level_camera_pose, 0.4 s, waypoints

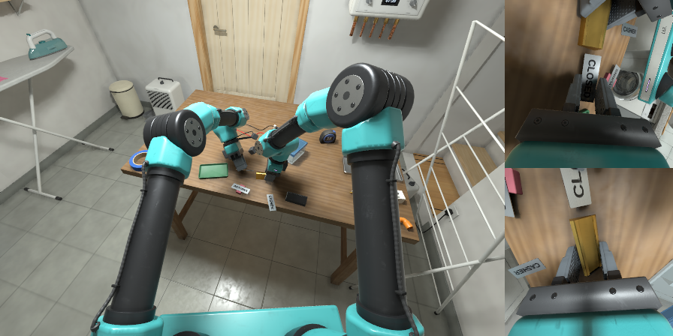R 73 681 582, -22 98 2, 12 1 99, 34. L -45 660 609, 40 73 -56, -9 -57 -82, 24. Camera 700, 0 74 67, 100 0 0
R518670395478598502512501599034 L489665402540573444491443418024

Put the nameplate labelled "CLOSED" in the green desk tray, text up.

R518671395479598503519501598027 L471659403544587476500473404020
